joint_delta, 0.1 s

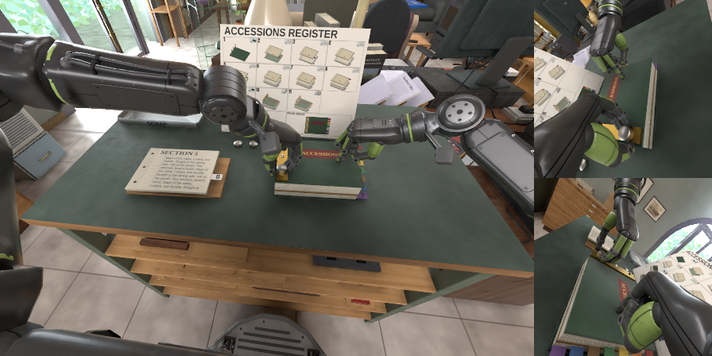R joints 65 50 -55 94 114 -62 -46, 497 -129 68, 7 35 -93, 19 92 36, 0, tips 21 44 80, 17 51 125, 6 44 75, -10 40 66, -20 34 61. L joints 115 34 -109 114 87 -45 33, 437 18 80, 0 1 -100, -62 79 1, 27, tips 15 -26 124, 24 -68 125, 6 -68 125, -10 -40 63, -22 -40 57. Torso joints 326. Base. Head 7 49. Camera 98 9 432, 65 8 -75, 12 -99 0

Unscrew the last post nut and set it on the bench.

R495498493497492499497500t500500500i500497499m500499499r500500500l500500500 L428517569433659480172500t500500500i500500500m500500500r500500501l501500500 B500500500
